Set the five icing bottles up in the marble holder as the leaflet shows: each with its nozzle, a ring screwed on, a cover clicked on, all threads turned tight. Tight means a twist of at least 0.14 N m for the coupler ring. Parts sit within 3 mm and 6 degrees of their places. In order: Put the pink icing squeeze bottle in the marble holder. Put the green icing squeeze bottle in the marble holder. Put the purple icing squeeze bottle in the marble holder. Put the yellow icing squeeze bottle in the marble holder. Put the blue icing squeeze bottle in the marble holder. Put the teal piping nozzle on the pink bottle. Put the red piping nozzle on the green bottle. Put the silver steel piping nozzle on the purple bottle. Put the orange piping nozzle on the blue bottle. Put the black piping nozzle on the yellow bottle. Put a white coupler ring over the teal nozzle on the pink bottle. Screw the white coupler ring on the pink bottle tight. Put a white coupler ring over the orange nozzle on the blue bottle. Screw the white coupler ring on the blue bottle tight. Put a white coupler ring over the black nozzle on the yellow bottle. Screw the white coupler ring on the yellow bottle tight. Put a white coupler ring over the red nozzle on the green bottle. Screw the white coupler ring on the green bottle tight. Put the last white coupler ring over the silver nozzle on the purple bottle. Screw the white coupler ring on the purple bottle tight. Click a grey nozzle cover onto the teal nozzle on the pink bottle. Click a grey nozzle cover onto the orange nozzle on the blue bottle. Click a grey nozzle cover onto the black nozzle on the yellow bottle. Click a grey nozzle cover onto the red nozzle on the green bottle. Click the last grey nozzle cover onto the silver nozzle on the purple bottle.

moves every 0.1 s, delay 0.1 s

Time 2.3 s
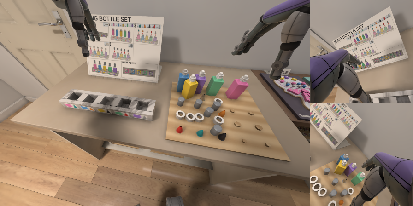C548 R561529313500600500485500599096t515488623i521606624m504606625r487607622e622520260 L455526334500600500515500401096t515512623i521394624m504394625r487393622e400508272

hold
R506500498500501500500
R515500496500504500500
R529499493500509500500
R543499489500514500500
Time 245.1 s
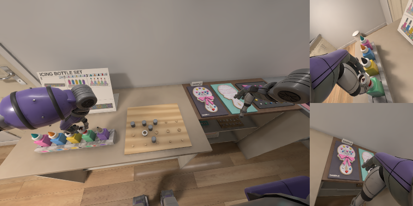C548 R599591330500600500535500594096t515488623i521606624m504606625r487607622e626534240 L410615313499600500593500538026t516474624i523432625m506433625r490457556e389546269

L500510500500500499500
L500507500
L500506500500502500500
L500504500500511500500
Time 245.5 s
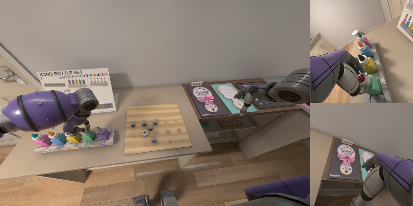C548 R599591330500600500535500594096t515488623i521606624m504606625r487607622e626534240 L410619313500600500593500538026t515474624i523432625m506433625r490457556e389548269

L500502500500523500500e493493493
L500502500500539500500
L500502500500551500500
L500502499500557500500e480486466
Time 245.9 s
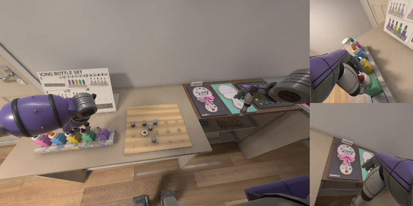C548 R599591330500600500535500594096t515488623i521606624m504606625r487607622e625534240 L410620314500600500600500508026t515474624i523432625m506433625r490457556e387546266

L500503499500557500500
L500502499500558500500
L500502499500557500500
L500502499500559500500
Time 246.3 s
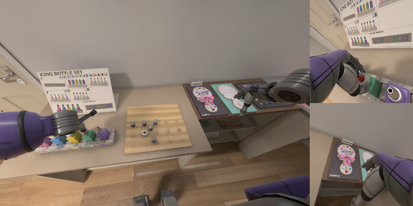C548 R599591330500600500535500594096t515488623i521606624m504606625r487607622e625534240 L410620314500600500575500434026t515474624i523432625m506433625r490457556e378541250

L500502499500557499500
L500502499500549499500e495488473
L500502499501540499500
L500502499500535499500
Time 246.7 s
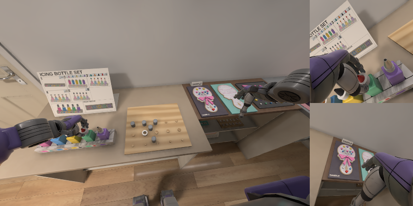C548 R599591330500600500535500594096t515488623i521606624m504606625r487607622e626534240 L410620314499600499508499400026t515474624i523432625m506433625r490457556e375536235

L500501499500527499500
L500501500501517499500
L500501500501511500500
L500501499500509500500e500495505
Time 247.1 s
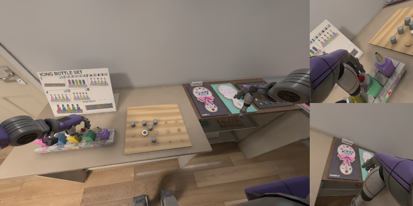C548 R599591330500600500535500594096t515488623i521606624m504606625r487607622e626534240 L410620314500600500470500405026t515474624i523432625m506433625r490457556e374534233

L500501500500508500500
L500501500500508500500
L500501499500508500500
L500502500499508500500
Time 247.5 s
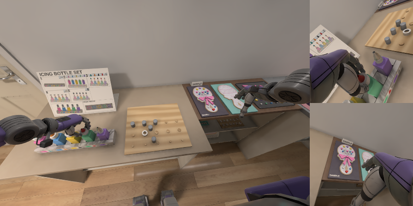C548 R599591330500600500535500594096t515488623i521606624m504606625r487607622e626534239 L410620313499600501459500409026t515474624i523432625m506433625r490457556e374532234

L500502500499508500500
L500501500500509500500
L500501499500508500500
L500501500500508500500
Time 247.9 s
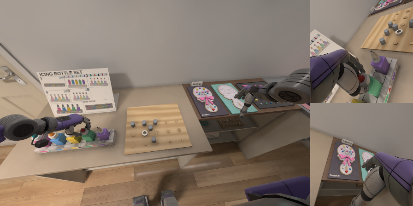C548 R599591330500600500535500594096t515488623i521606624m504606625r487607622e625534239 L410620313499600500448500414026t515474624i523432625m506434625r490457556e374532235

L500502500499508500500
L500501500500508500500e501506502
L499501499500513500500
L499502499500523500500e502510507
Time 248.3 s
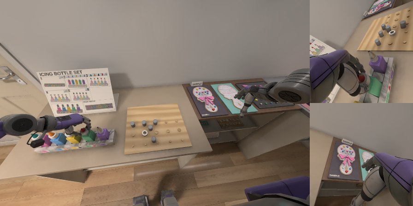C548 R599591330500600500535500594096t515488623i521606624m504606625r487607622e625534240 L410620313499600500439500421026t515474624i523432625m506434625r490457556e374532236

L500502500499532500500
L500502500499538499500
L500502500500546500500
L500502500500553500500
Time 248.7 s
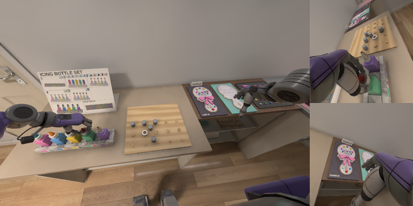C548 R599591330500600500535500594096t515488623i521606624m504606625r487607622e625534240 L410620314500600500412500452026t516474624i523432625m506433625r490457556e376536242

L500502500499557500500
L500502500499558500500
L500502499499559501500e523506546
L500502499500559501500
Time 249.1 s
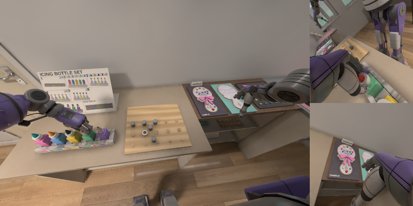C548 R599591330500600500535500594096t515488623i521606624m504606625r487607622e626534240 L410621314501600501404500527026t516474624i523432625m506434625r490457556e382541259

L500502500499558501500t499484495i500506499
L500501500499554501500e520498530
L500501499499546502500
L500501499500535502500
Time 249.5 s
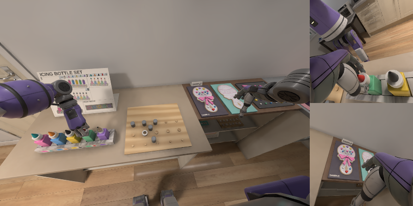C548 R599591330500600500535500594096t515488623i521606624m504606625r487607622e626534240 L410620314501600501453500588026t516474624i524432625m506434625r490457556e391541273

L499501500500519501500
L499501500
hold
hold
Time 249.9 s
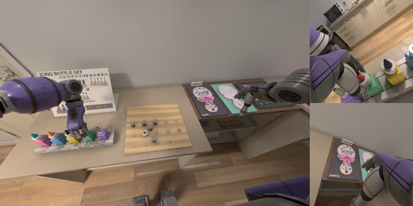C548 R599591330500600500535500594096t515488623i521606624m504606625r487607622e626534239 L410620313501600500484500599026t516474624i524432625m506434625r490457556e393541276

L499501500500499501500t499489497i499504499m500505498
L499501500500496501500t500497500i500501500m500501500
L500501500500489501500t500501500i500499500m500499500
L500501500500481501500t500501500i500498500m500499500
L499501499500465501500t500501500i500498500m500498500e491501488
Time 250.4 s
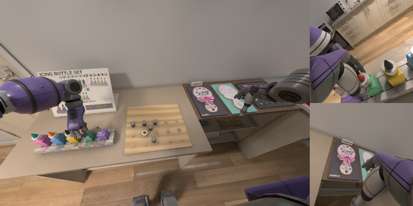C548 R599591330500600500535500594096t515488623i521606624m504606625r487607622e625534239 L410620313501600500477500597028t515476624i524432625m506433625r490457556e393541276

L499501499500452500500t501502500i500497500m500497500
L498500500500445500500t501503500i500497500m500496500
L499501500500442500500i500498500e477498463
L499500500500442500500
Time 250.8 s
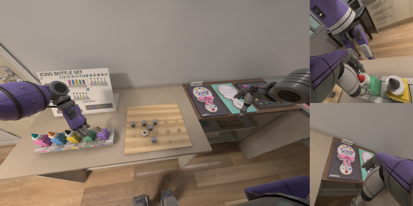C548 R599591330500600500535500594096t515488623i521606624m504606625r487607622e626534240 L410621313500600500425500567034t516478624i524429625m506430625r490457556e387542268

L500499500501441500500t500501500m500498500r500502504
L499499499501442500500t499501500i500499500r500503506e480491452
L499499499501444499500r500502507
L500499500501449499500r500501506
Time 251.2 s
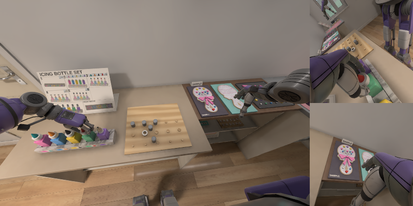C548 R599591330500600500535500594096t515488623i521606624m504606625r487607622e626534240 L410621313499600500400499490038t516480624i524428625m506427625r490459559e379539251

L500500500500453500500
L501499500501459500500r500500503
L501499500501466499500i500499500
L501499500501471499500r500500501
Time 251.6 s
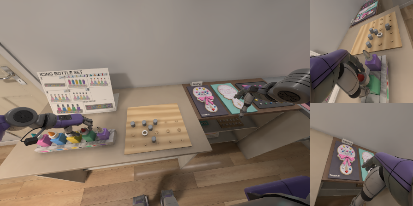C548 R599591330500600500535500594096t515488623i521606624m504606625r487607622e626534240 L410621313499600499428498430039t515480624i524427625m506426625r490460565e375536237

L501500500500474500500
L501500500500474500500
L500500499500472500500
L500500500501470500500
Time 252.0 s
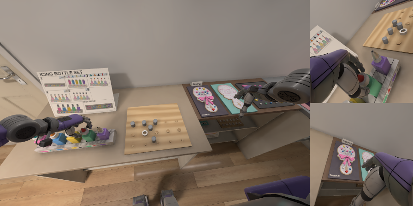C548 R599591330500600500535500594096t515488623i521606624m504606625r487607622e626534240 L410621313500600499461499408039t515480624i524426625m506426625r490459566e374535233

L500500501501470500500
L500500501501468500500
L500500501500459500500
L500500501500449500500e505511529
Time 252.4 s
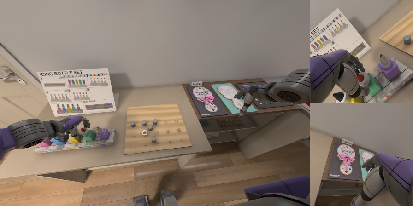C548 R599591330500600500535500594096t515488623i521606624m504606625r487607622e626534240 L410621313500600500503500400039t515480624i524426625m506426625r490459566e375537233

L500500501500444501500
L500499501500442501500
L500500500500441501500e518518548
L500501500499442501500
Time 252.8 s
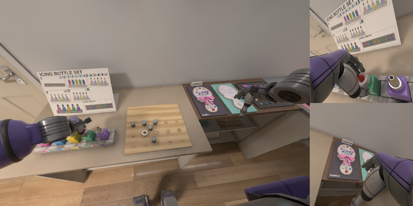C548 R599591330500600500535500594096t515488623i521606624m504606625r487607622e626534240 L410621313501600500571500430039t515480624i524426625m506426625r490459566e378543246

L500500500499443500500
L501501499498445500500e521516535
L501500499498452500500
L501500500499463500500
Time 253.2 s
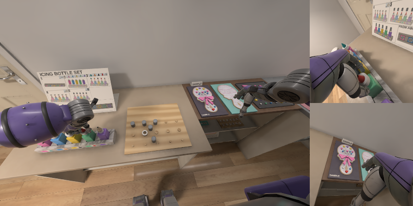C548 R599591330500600500535500594096t515488623i521606624m504606625r487607622e626534240 L410621314500600501600499503039t515480624i524426625m506426625r490459566e386550262

L501500500499479500500
hold
L500501499
hold
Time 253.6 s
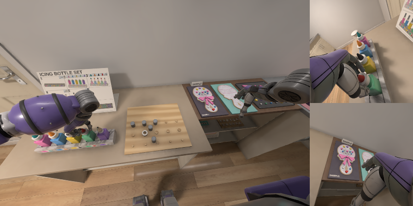C548 R599591330500600500535500594096t515488623i521606624m504606625r487607622e626534240 L410621313500600500593500537039t515480624i524426625m506426625r490459566e390553267

hold
Lm500501500
Lt500495500i500504500m500505500
hold
Lm500505500
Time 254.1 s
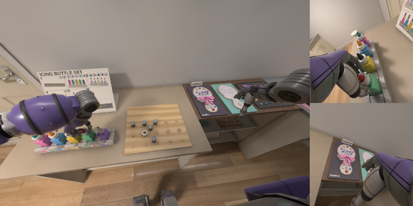C548 R599591330500600500535500594096t515488623i521606624m504606625r487607622e626534240 L410621313500600500593500536035t515478624i524428625m506429625r490459566e390553267

Lt500496500i500504500m500505500
Lt500501500m500505500
Li500504501m501500500
Li499504501
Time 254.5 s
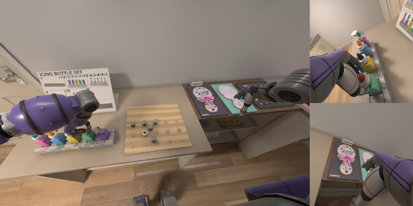C548 R599591330500600500535500594096t515488623i521606624m504606625r487607622e626534240 L410621313500600500593500536030t515477625i524432625m506433626r490459566e390553267

Li499505500m500499499
Lt500495499i499502499m500504499
Lt501489498i500503498m499506498r500500498
Lt501485497i499504498m500508498r500500497
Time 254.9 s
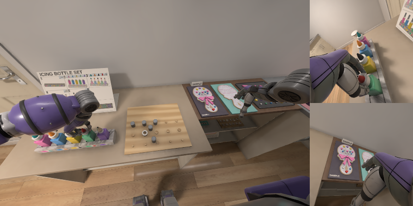C548 R599591330500600500535500594096t515488623i521606624m504606625r487607622e626534240 L410621313500600500593500536029t515478624i524434626m506434625r490459566e390553267

Lt501488498m500505499
L500500500500507500500t501490498i499505499r500500497
L500500500500518500500r500500497
L500500501500532500500e489489487
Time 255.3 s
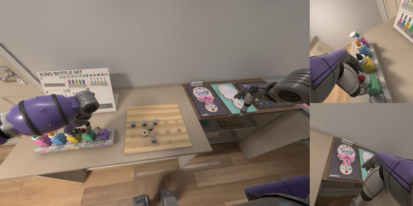C548 R599591330500600500535500594096t515488623i521606624m504606625r487607622e626534240 L410621313500600500596500530027t515476624i523433625m507434625r490459562e389553267

L500500501501545500500t500491498r500500497
L500500500501554500500t499490498m499506498
L500501499500557500500t499489498i500506499r500499497
L500500500500557500500t499487497i500507498m500507497e480481458
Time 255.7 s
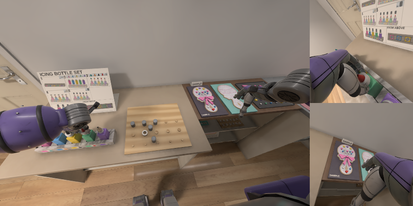C548 R599591330500600500535500594096t515488623i521606624m504606625r487607622e626534240 L410621314500600500594500465027t516476624i523433625m506434625r490459559e383548258

L500500500500557499500r500499498
L500500499500557499500i499507498r500499498
L500500499500558499500t500486497
L500500499501551499500
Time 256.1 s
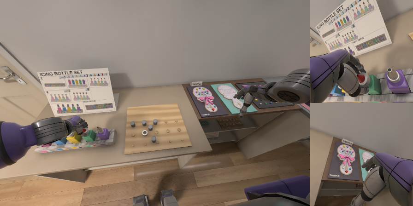C548 R599591330500600500535500594096t515488623i521606624m504606625r487607622e626534240 L410621314499600499540499408027t515476624i524434625m507435625r490458556e376541241

L499501500501542499500
L499501500500534499500e498490493
L499501500500532499500
L499500500500529499500
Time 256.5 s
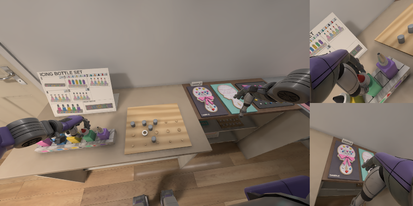C548 R599591330500600500535500594096t515488623i521606624m504606625r487607622e626534240 L410621313499600499481499402027t515476624i524434625m507434625r490458556e374536233

L499500500500527500500
L500501500500526500500
L500501500500526500500t499490498i499505499m499506499r500499500
L499500500500529500500
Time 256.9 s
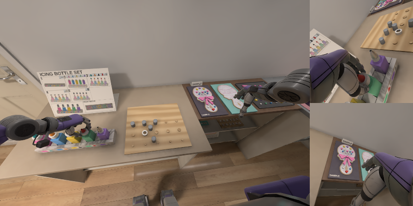C548 R599591330500600500535500594096t515488623i521606624m504606625r487607622e625534240 L410621313500600500445500416027t515476624i524434625m507434625r490458556e374534235

L500500500500534500500t499488497i499506499m500506498e503512514
L501501500500538499500t499487497m500507497
L501501500500544499500i500507498
L500500500500551500500
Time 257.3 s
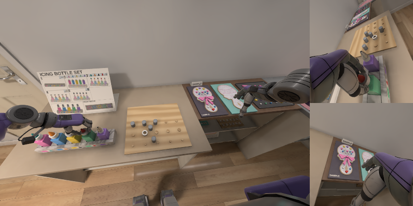C548 R599591330500600500535500594096t515488623i521606624m504606625r487607622e626534240 L410621314500600500412500452027t515476624i524433625m506434625r490457556e376538240

L500501500500556501500
L500501500500558501500
L500501500500556501500e521506547
L500500500499557501500
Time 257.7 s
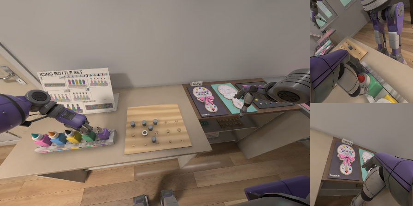C548 R599591330500600500535500594096t515488623i521606624m504606625r487607622e626534240 L410621313501600501404500528027t514476624i524434625m506435625r490457556e381543256

L499500501499558501500
L500500501500557501500e522499534
L500500501500551501500e517493527
L499500500500541502500
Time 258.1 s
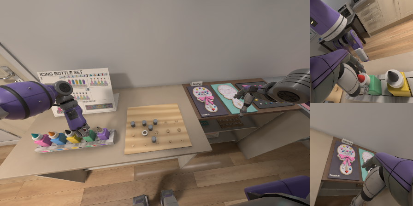C548 R599591330500600500535500594096t515488623i521606624m504606625r487607622e626534240 L410622313502600500454500589027t514476624i524434625m506435625r490457556e390544271

L499500500500526502500
L499499500500512501500t501489498i499504499m500506498
Lt501491498m500505498
hold
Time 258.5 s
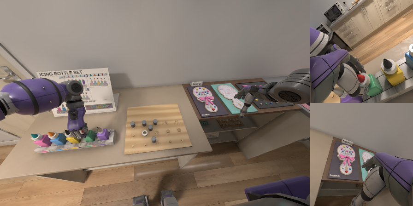C548 R599591330500600500535500594096t515488623i521606624m504606625r487607622e626534239 L410621313501600500484500599027t514476624i524434625m506435625r490457556e393542276

Lt500491498i499504499
L500500501500499500500t500496500i500502500m500502500
L500500500500498500500t499500500i500499500m500499500
L500500500500492500500t500501500m500499500
L500501500500485500500t500502500i500498500m500498500
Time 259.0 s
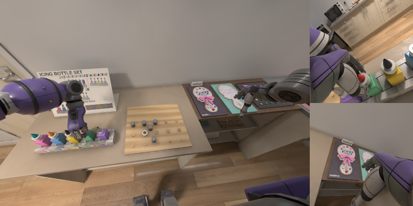C548 R599591330500600500535500594096t515488623i521606624m504606625r487607622e626534239 L410621313500600500482500598029t515477625i524433625m506434625r490457556e393542276

L499500500500470500500i500498500m500498500e493500490
L499500500500455500500t500504500i500496500m500496500
L499500500500446500500t500502500i500495500m500494500r500502504
L500501499500442500500r500503506e477499465
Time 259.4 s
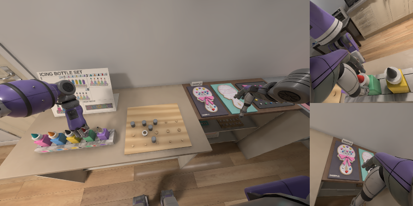C548 R599591330500600500535500594096t515488623i521606624m504606625r487607622e625534240 L410621314500600500446500584034t514479625i524430625m506430625r490457556e390543272

L500500499500442500500t501500500r500502507
L500499500501443499500r500501506
L500499500501443499500r500500504e480491453
L500500499501442499500r500500503
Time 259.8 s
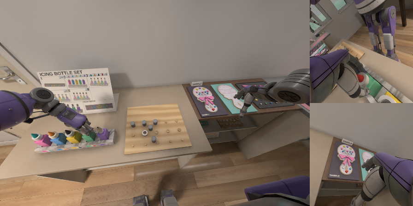C548 R599591330500600500535500594096t515488623i521606624m504606625r487607622e626534240 L410622314499600500402499518040t515481625i524427625m506426626r490459563e381542257

L500500499501446500500
L500500499500453500500
L501499500501458500500
L501499500501464499500
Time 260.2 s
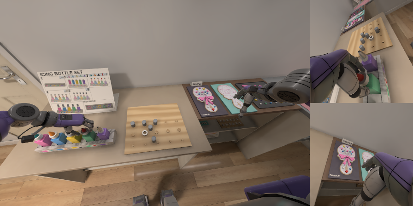C548 R599591330500600500535500594096t515488623i521606624m504606625r487607622e626534240 L410622314499600499417498445040t515481625i524426625m506426626r490459566e376538240

L501500499501470499500
L501500500501473500500
L501500500501474500500
L501500500500473499500
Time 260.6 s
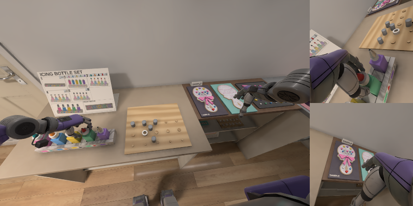C548 R599591330500600500535500594096t515488623i521606624m504606625r487607622e626534240 L410622314499600500451499413040t515481625i524426625m506426626r490459566e375536234

L500500500500472500500
L500500500500471500500
L500499501500470500500
L500500501500461500500
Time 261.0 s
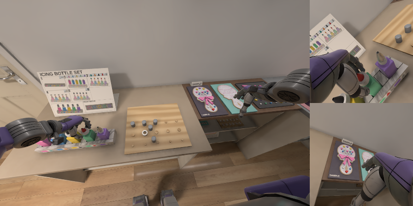C548 R599591330500600500535500594096t515488623i521606624m504606625r487607622e626534240 L410622313500600499487499401040t515481625i524426625m506426626r490459566e374537232

L500500501501450501500e504511525
L500500501501445501500
L500499501500443501500
L500500500499442500500
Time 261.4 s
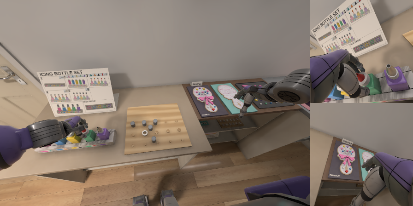C548 R599591330500600500535500594096t515488623i521606624m504606625r487607622e626534240 L410621313500600500550500413040t515481625i524426625m506426626r490459566e376542240

L500501500499442500500e520519546
L500501500499443501500
L501500500499444501500
L501501499499451500500e520514529
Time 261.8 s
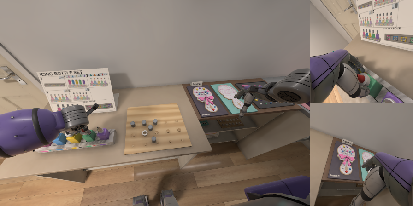C548 R599591330500600500535500594096t515488623i521606624m504606625r487607622e626534240 L410621314501600501598500478040t515481625i524426625m506426626r490459566e384550258

L501500499499459500500
L501500500499475500500
hold
L500500500499498500500
